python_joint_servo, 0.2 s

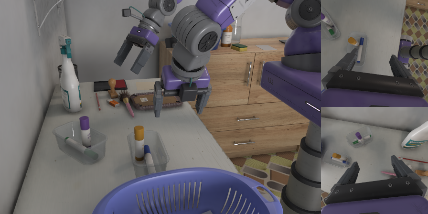R joints 25 41 24 95 136 -16 -3, 619 -190 201, 56 26 -79, 42 -91 0, 94. L joints -16 49 -25 87 32 52 66, 526 87 169, -1 -44 -90, -100 2 0, 94. Torso joints 324. Camera 701 691 463, -19 -89 -42, -98 21 1
right.servo_j([0.431, 0.720, 0.423, 1.660, 2.375, -0.278, -0.045])
right.gripper.move(0.094)
left.servo_j([-0.278, 0.851, -0.440, 1.523, 0.556, 0.910, 1.159])
left.gripper.move(0.094)
torso.move(0.324)

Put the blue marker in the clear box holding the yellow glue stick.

finish()
